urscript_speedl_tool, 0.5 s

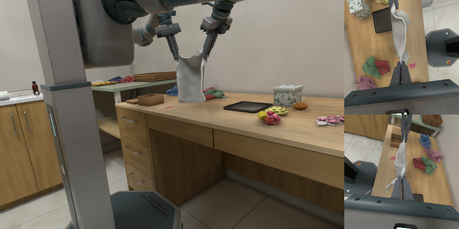R 154 -36 962, -26 77 58, 81 -15 57, 5. L 29 -40 1117, 24 97 -2, -76 17 -63, 3. Base. Camera 962, -2 23 97, 100 9 0

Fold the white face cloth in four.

speedl(in_tool([-0.008, -0.001, 0.010, 0.03, -0.10, -0.03]), a=5) # right
rq_move(245) # right
speedl(in_tool([-0.024, -0.004, 0.007, -0.01, 0.01, -0.01]), a=5) # left
rq_move(248) # left
set_base([0.000, 0.000, 0.000])
